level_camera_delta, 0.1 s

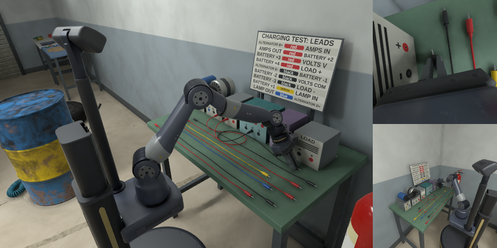R 385 707 839, 38 86 -34, -74 6 -67, 12. Base. Camera 723, -5 48 87, 100 10 0

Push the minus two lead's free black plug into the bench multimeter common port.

R500500500500500500488 B500500500
